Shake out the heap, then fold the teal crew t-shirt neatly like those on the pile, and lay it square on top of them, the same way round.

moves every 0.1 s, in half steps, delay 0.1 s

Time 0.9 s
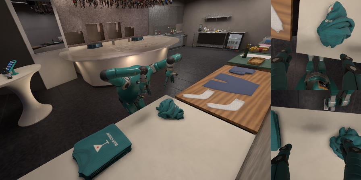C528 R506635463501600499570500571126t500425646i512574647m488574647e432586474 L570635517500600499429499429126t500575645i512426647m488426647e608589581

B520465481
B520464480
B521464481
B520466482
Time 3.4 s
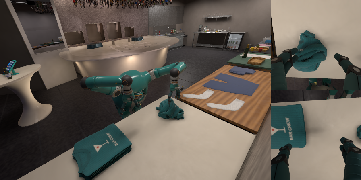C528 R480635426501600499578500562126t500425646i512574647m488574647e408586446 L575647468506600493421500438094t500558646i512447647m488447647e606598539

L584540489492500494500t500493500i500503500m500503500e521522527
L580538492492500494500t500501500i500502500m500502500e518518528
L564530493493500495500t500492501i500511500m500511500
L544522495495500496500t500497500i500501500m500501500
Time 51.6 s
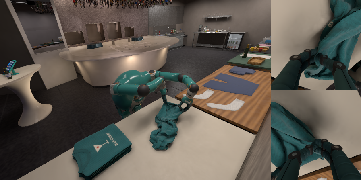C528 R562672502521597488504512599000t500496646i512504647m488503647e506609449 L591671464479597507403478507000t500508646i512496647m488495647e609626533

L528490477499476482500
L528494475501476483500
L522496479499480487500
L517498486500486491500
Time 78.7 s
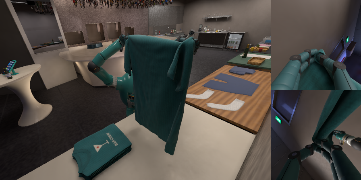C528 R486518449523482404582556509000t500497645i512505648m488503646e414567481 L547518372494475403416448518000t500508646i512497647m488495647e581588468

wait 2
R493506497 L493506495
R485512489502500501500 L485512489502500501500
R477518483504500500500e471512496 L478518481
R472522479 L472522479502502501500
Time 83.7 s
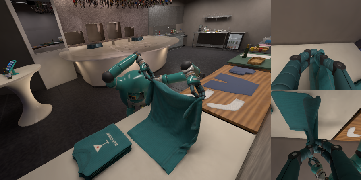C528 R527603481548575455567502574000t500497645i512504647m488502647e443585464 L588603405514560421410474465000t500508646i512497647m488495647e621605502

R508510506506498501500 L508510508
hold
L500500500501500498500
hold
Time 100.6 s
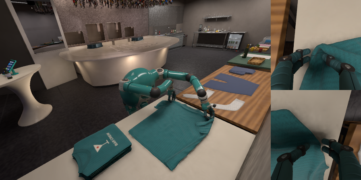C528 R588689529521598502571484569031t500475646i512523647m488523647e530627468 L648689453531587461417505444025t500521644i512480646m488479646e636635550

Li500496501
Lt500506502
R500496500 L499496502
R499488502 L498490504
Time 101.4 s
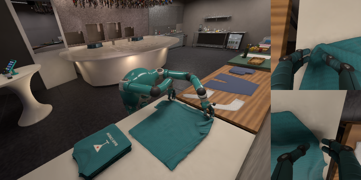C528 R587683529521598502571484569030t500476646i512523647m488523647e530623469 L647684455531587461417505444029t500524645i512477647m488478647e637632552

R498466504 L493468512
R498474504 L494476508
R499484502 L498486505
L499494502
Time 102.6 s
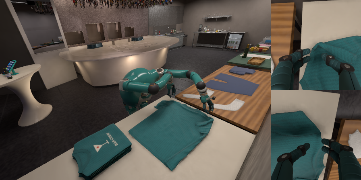C528 R583666522522598499572485567030t500476646i512523647m488523647e525614463 L644671457529588463417504444029t500524645i512477647m488478647e637626553

R473442438494504499500e456460465 L490458502505500504500e496488494
R471452432494504499500 L490462502507500505500e493476486
R468464425494506499500 L489468500507500505500
R467476420 L492472499
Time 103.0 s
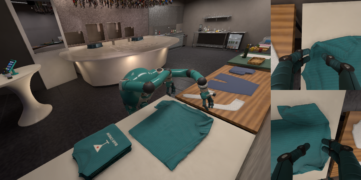C528 R576655507523597493575487565030t500476646i512523647m488523647e514608455 L642662458526591466417503444029t500524645i512477647m488478647e636621551

R468486418496504500500 L493478501504500502500
R469490416495504502500 L494480499503500503500
R469490416495504502500 L492482499
R472492415 L492482499501500503500
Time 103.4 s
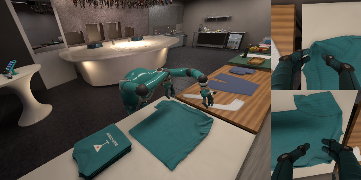C528 R569652488522597490576489564030t500476646i512523647m488523647e501608446 L640658458524592468417503445029t500524645i512477647m488478647e635619550

R470494415495504502500 L491482500503500503500
R472494414495504502500 L494484499
R474492414496502500500e441496481 L494486499502500501500
R474494414496502500500 L494486499501498503500
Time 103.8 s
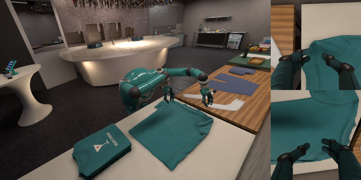C528 R563651469521597486578492562030t500476646i512523647m488523647e487609440 L638655458523592469417502445029t500524645i512477647m488478647e634618548

R472494414495504502500 L494486499503498503500
R475496413 L496488500
R477496413496504500500 L496488500501500503500
R477496413496504500500 L496490500501500503500
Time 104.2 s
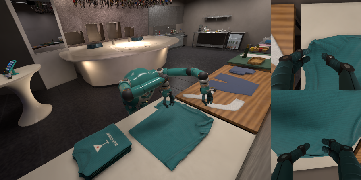C528 R557650450520596483579494561030t500476646i512523647m488523647e476610437 L637652458521593471417501444029t500524645i512477647m488478647e633616547

R478496412495502502500 L496490498
R478496412495502502500 L496492498504500502500
R478498412496504500500 L496492498
R478498412496504500500 L496494498501500503500
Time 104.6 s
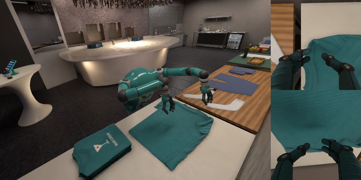C528 R552649431519596480581496559030t500476646i512523647m488523647e469612436 L636650458520594473417501444029t500524645i512477647m488478647e632615545

R480498412 L496494498501500503500
R481498413496502500500e485500500 L498496499
R480498411496504500500e491496500 L498496499502500501500
R480498412496504500500 L498498499503500503500
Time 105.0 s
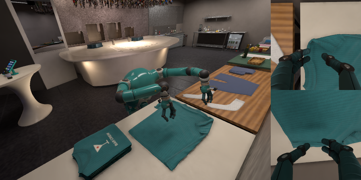C528 R548649411518596477582498557030t500476646i512523647m488523647e466612436 L636649458519595473417501444029t500524645i512477647m488478647e632615545

R482498416496502500500 L498496499
R486502433497502501500 L498500499
R492502453497502501500
R495500476
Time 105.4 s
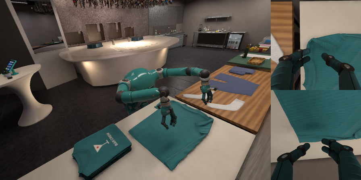C528 R545649396517595475583499556030t500476646i512523647m488523647e467613436 L635648457518595474417500444029t500524645i512477647m488478647e631615544

hold
hold
hold
hold
B500497501
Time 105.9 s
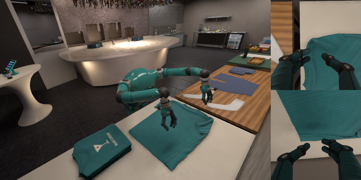C528 R544648396517595475583500556030t500476646i512523647m488523647e467613436 L635648457518595474417500444029t500524645i512477647m488478647e631615544

B499491502
B497485504
B496479505
B496474507
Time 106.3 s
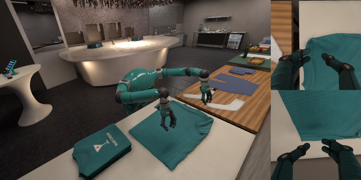C528 R542649394517595475582500557030t500476646i512523647m488523647e463613433 L632649457518595474418500443029t500524645i512477647m488478647e626615543

B496470508
B496468508
B495466509
B495465509
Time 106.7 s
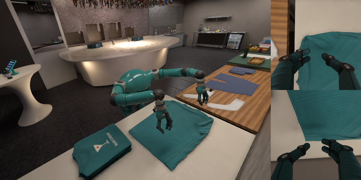C528 R534649389518595475581500559030t500476646i512523647m488523647e454613426 L623649454518595475419500441029t500524645i512477647m488478647e614615540

B495465509
B495467508
B496470508
B496474507
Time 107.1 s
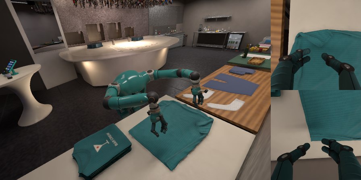C528 R525649383519595476579500561030t500476646i512523647m488523647e444613418 L612648450519595475421500439029t500524645i512477647m488478647e602615536

B497478506
B497484504
B498490503
hold
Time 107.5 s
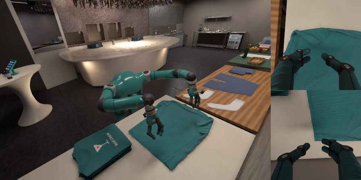C528 R519649380519595476578500562030t500476646i512523647m488523647e439613414 L606648448520595476422500438029t500524645i512477647m488478647e595615534

hold
hold
hold
hold
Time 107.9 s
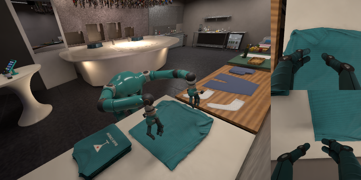C528 R520649380519595476578500562030t500476646i512523647m488523647e440613414 L606649449519595476422500438029t500524645i512477647m488478647e595615534

B501500500
B509500500
B523500500
B535500499
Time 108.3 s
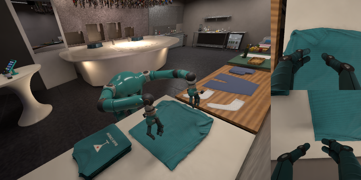C528 R521648379519595476578500562030t500476646i512523647m488523647e442613411 L607648447520595475422500438029t500524645i512477647m488478647e598615531

B537500499
B528500499
B512500500
hold
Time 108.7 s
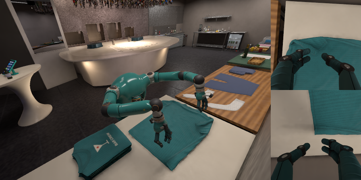C528 R530649366519595477578500562030t500476646i512523647m488523647e450613402 L617649435519595476421500438029t500524645i512477647m488478647e606615521

hold
hold
hold
hold
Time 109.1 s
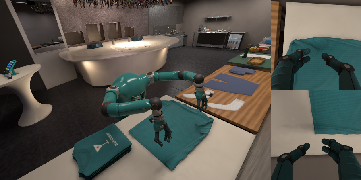C528 R529648368519595476578500562030t500476646i512523647m488523647e449613402 L616648436519595475421500438029t500524645i512477647m488478647e605615522

hold
hold
hold
Rt500499500i500501500m500501500 Li500499500m500499500
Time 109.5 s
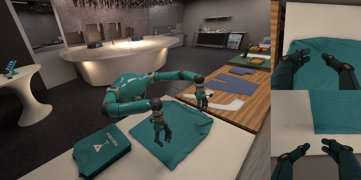C528 R529648368519595476578500562030t500476646i512523647m488523647e449613402 L616648436519595475421500438029t500524645i512477647m488478647e605615522

R500504500499492502500t500498500i500502500m500502500 L500504500499494502500t500507500i500493500m500492500
R502510501498484504500 L499510502499490502500
R504516500498476505500 L501516503500484504500
R504520500499472506500 L502518501499480506500
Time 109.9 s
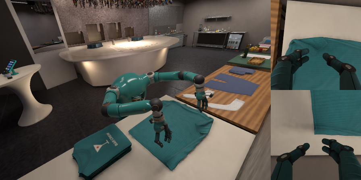C528 R530650368519595477573502568034t500474646i512525647m488525647e449614402 L616650436519595476425499434041t500530645i512472647m488471647e605616522

R504520500499470506500 L502520501499478506500
R504520500497468507500 L501520503500478504500
R504520500497468507500 L501518503500478504500
R504520500497468507500 L501518503499478506500
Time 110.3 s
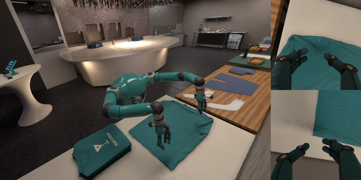C528 R531654368519596480555507583034t500474646i512525647m488525647e450616402 L616654437519596479437496423044t500531645i512470647m488470647e605618521

R506520501497468507500 L504520502499478506500
R506520501499468508500 L502520501499478506500
R504520500499468508500 L501520503499478506500
R503520499498468505500 L501518503498478505500
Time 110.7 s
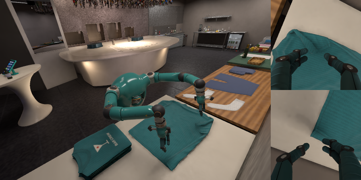C528 R532659368518597483533511594034t500474646i512525647m488525647e452618402 L616658437517597482451493413044t500531645i512470647m488470647e605620520

R504520500498468505500 L501518503498480504500
R506520501497470507500 L501518503500480504500
R506520501497470507500e508502501 L501520503499478506500
R504520500499468508500e510498502 L502520501499478506500
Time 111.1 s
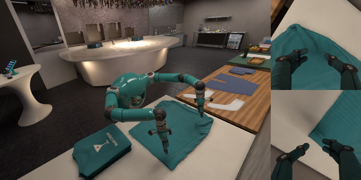C528 R533663368517597485509514599034t500474646i512525647m488525647e454620402 L617662438516597484466490406044t500531645i512470647m488470647e606622520

R504518500499468508500e507504503 L502520501499478506500
R504518500497468507500 L501518503499478506500
R504522500497470507500 L501520503499478506500
R506520501498470505500 L501518503500478504500
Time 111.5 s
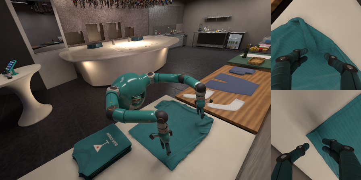C528 R534668368514598487484516598034t500474646i512525647m488525647e456621402 L617667438514598486483489402044t500531645i512470647m488470647e605624520

R506520501499468506500 L501520503500478504500
R504520500499468508500 L501520503499480506500
R504520502497468507500 L502520501499480506500
R504520500497468507500 L502518501498478505500
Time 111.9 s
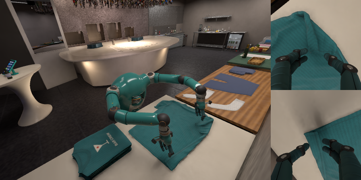C528 R535672368512599489461515591034t500474646i512525647m488525647e459623402 L617671439512599488499488401044t500531645i512470647m488470647e605626519

R504520500497468507500 L501520503498478505500
R506520501497470507500 L503518503499480506500
R504516500498476505500 L501514503500484504500
R502510501498484504500 L500510500501488503500
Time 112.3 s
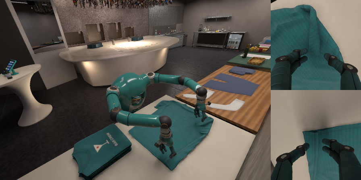C528 R536676368509599489440514579034t500474646i512525647m488525647e462625403 L618675439509599489515488402044t500531645i512470647m488470647e606628520

R500506500499492502500 L500506500
L500502500500498500500
R500500500
hold
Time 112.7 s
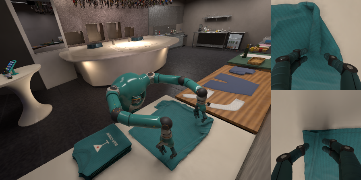C528 R536677368508599489436514575034t500474646i512525647m488525647e462626403 L617676439509599489519488403044t500531645i512470647m488470647e605628519

R500500500
R501506498504500502500 L502506501
R503514497505500502500 L502514501501500503500
R504522495507500505500 L503524499503500503500
R505528493509500508500 L503528499505500504500
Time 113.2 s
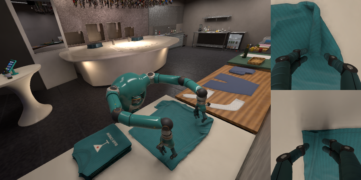C528 R536679368507599492435511576034t500474646i512525647m488525647e465627404 L618678439508599490520489403044t500531645i512470647m488470647e605630519

R506530492509500508500 L503530499505500502500
R506528492509500508500 L503530499505500502500
R506528492509500508500 L504530500505500504500
R508528492510500507500 L504528500503500503500
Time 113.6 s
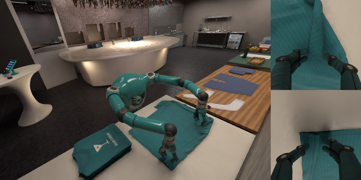C528 R537686366501600499435501576034t500474646i512525647m488525647e476630408 L618685439505600494520493402044t500531645i512470647m488470647e604632516

R505522493507500505500 L503524499504500502500
R504514495503500503500 L502516501
R501506498501500503500 L500506500
R500504500
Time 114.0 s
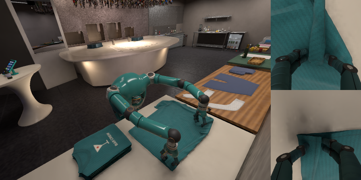C528 R538690365497600504435495576033t500475645i512525647m488525647e484631412 L619689439504600496520495402044t500531645i512470647m488470647e603634515

hold
hold
R500502500t500503501i500496500m500496500 Lt500496500i500504500m500505500
R498500499t500504500i500495500m500495500 Lt500495500i500505500
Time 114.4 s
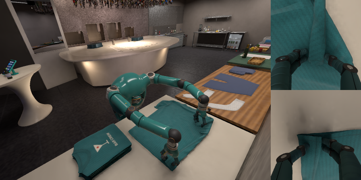C528 R538690365497600504435495576032t500475645i512524647m488524647e484631413 L619689439504600496520495402042t500530645i512471647m488470647e603634515

Rt500504500i500495500m500495500 Lt500495500i500505500m500506500
Rt500505500i500495500m500495500 Lt500495500i500505500m500506500
Rt500505500i500495500m500495500 Lt500495500i500505500m500506500
Ri500495500m500495500 Lt500495500i500505500m500506500
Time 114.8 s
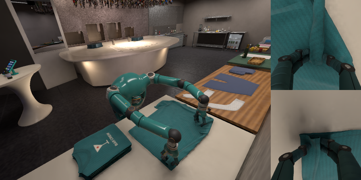C528 R538690365497600504435495576020t500481645i512518647m488518647e484631413 L619689439504600496520495402029t500524645i512477647m488478647e603634515

Rt500505500i500495500m500495500 Lt500495500i500505500m500506500
Rt500504500i500495500m500495500 Lt500495500i500505500m500506500
Rt500505500i500495500m500495500 Lt500495500i500505500m500506500
Rt500505500i500495500m500495500 Lt500495500i500505500m500506500
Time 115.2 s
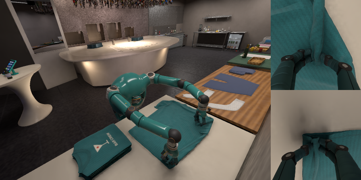C528 R538690365497600504435495576010t500486645i512512647m488513647e484631413 L619689439504600496520495402017t500518645i512483647m488484647e603634515

Ri500495500m500495500 Lt500495500i500505500m500506500
Rt500505500i500495500m500495500 Lt500495500i500505500m500506500
Rt500505500i500494500m500494500 Lt500495500i500505500m500506500
Rt500505500i500494500m500494500 Lt500495500i500505500m500506500
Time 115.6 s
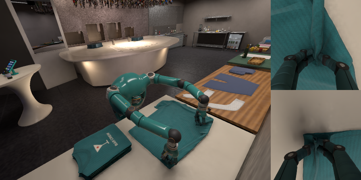C528 R538690365497600504435495576001t500490646i512508647m488508647e484631413 L619689439504600496520495402006t500512646i512488647m488491647e603634515

Rt500506499i500493499m500493499 Lt500495500i500506500m500507500
Rt500503499i500497499m500496499 Lt500494500i500506500m500507499
Rt500514494i500489495m500488495 Lt500497499i500507499m500508498
Rt500523487i500481490m500481490 Lt500498499i500508499m500507498
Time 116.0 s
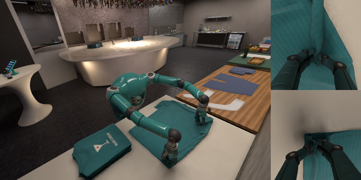C528 R538689365497600504435495576000t500491646i512506648m488506648e484631413 L619689439504600496520495402002t500511647i512491648m488493649e603634515

Rt500529482i500476486m500476486 Lt500495498i500506498m500505498
Ri500477487m500477487 Lt500485493i500510495m500512494
Lt500475487i500517491m500519490
Lt500468481i500522487m500525485
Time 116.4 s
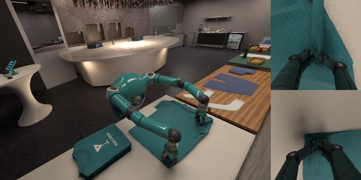C528 R538689365497600504435495576000t500493645i512505647m488504647e484631413 L619689439504600496520495402000t500511646i512494647m488495648e603634515

Lt500469482m500524486
hold
L500500500
R499498502 L499496502
R498492504496500498500 L498488505499502502500
R496486505495500496500 L495480511499504502500
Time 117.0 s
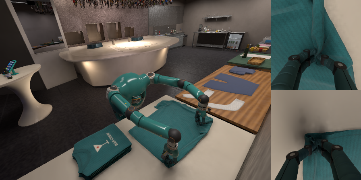C528 R538689365497600503435496576000t500493645i512505647m488504647e482631411 L619688440503600496519495402000t500510646i512494647m488495648e604633516

R490480507495500496500 L494476513500504500500
R492480509495500496500 L492474514503504499500
R492480508495500496500e459484484 L492474514502504501500
R495484507495500496500 L493478512500504500500
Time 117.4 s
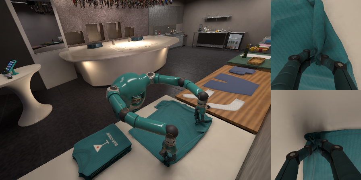C528 R536685367500600499435501576000t500493645i512505647m488504647e472629406 L617682443503600496516496401000t500510646i512494647m488495648e605631519

R496486505497500497500 L496484509500504500500
hold
L500498500
R500500500
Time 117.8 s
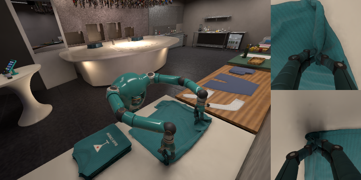C528 R536683367502600498435503576000t500493645i512505647m488504647e469628405 L617680444503600496515496401000t500510646i512494647m488495648e606630520

hold
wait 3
R500496500 L499488502
R500490500 L499474502502502501500
R499486502 L501460503501504503500
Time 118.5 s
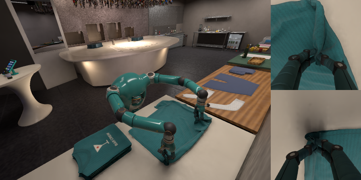C528 R536682368502600498435503576000t500493645i512505647m488504647e469627405 L616679444503600496514496401000t500510646i512494647m488495648e606629520

R497484501 L500454504503506503500
R497482501 L499450506504506502500
R499480502 L497448507504506502500
R496482505 L497450512505506504500
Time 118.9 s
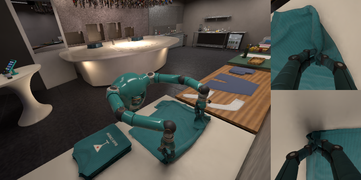C528 R535679368502600498435503576000t500493645i512505647m488504647e469625405 L616668445502600498510498401000t500510646i512494647m488495648e605623519

R495482507 L496450514505506504500
R493484506 L495454517505508504500e498470504
R490486509 L492458523507510505500e499462508
R487490514502500501500 L487474534507514505500e507468525
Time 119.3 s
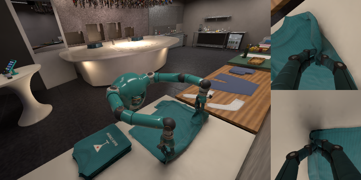C528 R534675369502600498435503576000t500493645i512505647m488504647e466624404 L615658449498600502505502400000t500510646i512494647m488495648e605617520

R485496515504500502500 L480490539505516504500e513480536
R482504516505500504500 L479508543503514503500e518494543
R484504517505498504500 L477514542503510503500e516502542
R484508517505498504500 L475518542503510503500e515508540
